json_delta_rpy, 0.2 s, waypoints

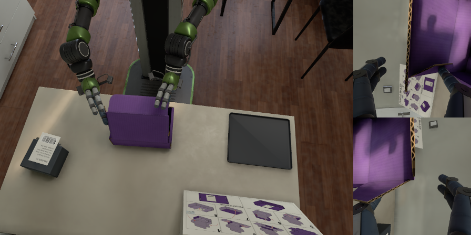R 555 -86 209, 85 52 -9, 7 6 100, 107, tips 0 -63 146, 12 62 147, -12 62 147. L 511 115 208, 99 -14 -9, -9 2 -100, 109, tips 0 64 146, 12 -62 146, -12 -62 147. Base. Camera 879 194 1034, -39 -3 -92, -12 99 2

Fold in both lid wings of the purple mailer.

{"right": {"position": {"x": -0.8, "y": 16.3, "z": 0.4}, "rotation": {"roll": 0.7, "pitch": 0.2, "yaw": 0.0}, "grip": 0.86, "thumb": {"thumb_x": 0.0, "thumb_y": -0.1, "thumb_z": -0.3}, "index": {"index_x": 0.0, "index_y": -0.2, "index_z": -0.4}, "middle": {"middle_x": 0.0, "middle_y": 0.4, "middle_z": -0.1}}, "left": {"position": {"x": 5.5, "y": -15.0, "z": 0.5}, "rotation": {"roll": -0.7, "pitch": 0.0, "yaw": -0.1}, "thumb": {"thumb_x": 0.0, "thumb_y": 0.5, "thumb_z": 0.1}, "index": {"index_x": 0.0, "index_y": -0.7, "index_z": 0.2}, "middle": {"middle_x": 0.0, "middle_y": 0.4, "middle_z": -0.3}}}
